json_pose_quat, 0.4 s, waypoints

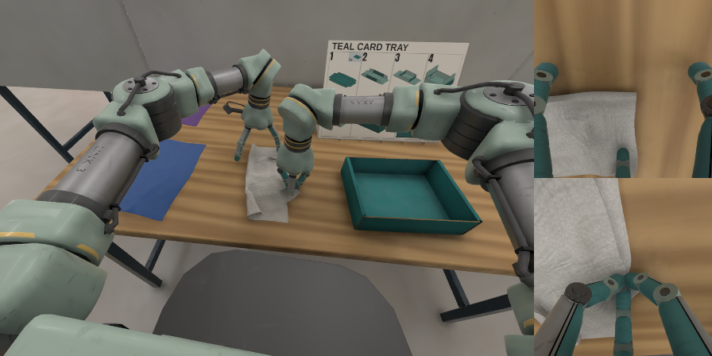R 482 0 817, 1 0 -100, -54 -84 0, 3, tips 0 -6 147, 7 5 149, -11 7 147. L 633 133 824, 0 12 -99, 86 50 6, 142, tips 0 82 146, 71 -41 147, -71 -41 146. Base. Head 9 49. Camera 102 12 1279, 65 10 -75, 15 -99 0
{"right": {"position": [0.482, 0.000, 0.817], "rotation": [0.000, -0.959, 0.283, -0.003], "gripper": 0.003, "thumb": [0.000, -0.006, 0.147], "index": [0.007, 0.005, 0.149], "middle": [-0.011, 0.007, 0.147]}, "left": {"position": [0.633, 0.133, 0.824], "rotation": [0.030, -0.495, -0.867, -0.054], "gripper": 0.142, "thumb": [0.000, 0.082, 0.146], "index": [0.071, -0.041, 0.147], "middle": [-0.071, -0.041, 0.146]}, "base": [0.000, 0.000, 0.000], "head": [0.149, 0.849]}

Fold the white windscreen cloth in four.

{"right": {"position": [0.481, -0.001, 0.816], "rotation": [-0.001, -0.959, 0.283, -0.001], "gripper": 0.021, "thumb": [0.000, 0.013, 0.135], "index": [-0.020, -0.011, 0.127], "middle": [0.016, -0.009, 0.129]}, "left": {"position": [0.633, 0.134, 0.821], "rotation": [0.035, -0.494, -0.866, -0.060], "middle": [-0.068, -0.038, 0.149]}, "head": [0.152, 0.850]}
